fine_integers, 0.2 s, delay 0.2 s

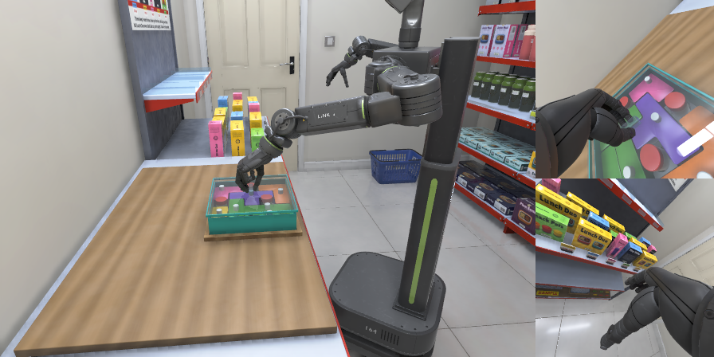R 417 -335 242, 0 0 -100, 100 0 0, 81, tips 13 -10 103, 18 89 104, 3 90 105, -11 90 102, -24 88 86. L 290 593 102, 1 0 -100, -81 -58 -1, 7, tips 13 -29 104, 19 -49 105, 5 -49 105, -9 -35 47, -18 -35 43. Base. Camera -195 1268 490, 49 -77 -40, -85 -53 -2
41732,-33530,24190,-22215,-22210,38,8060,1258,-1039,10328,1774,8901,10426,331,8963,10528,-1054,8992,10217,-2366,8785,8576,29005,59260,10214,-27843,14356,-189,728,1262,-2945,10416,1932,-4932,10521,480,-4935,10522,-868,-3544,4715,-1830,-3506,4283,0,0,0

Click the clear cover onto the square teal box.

41700,-33539,24199,-22213,-22208,30,8060,1252,-1034,10329,1776,8898,10428,330,8961,10528,-1056,8989,10218,-2367,8783,8577,29008,59296,9331,-27742,14377,-308,0,1406,-4386,9920,1814,-4140,10244,454,-4264,10233,-885,-3560,4699,-1797,-3508,4273,4,-6,1
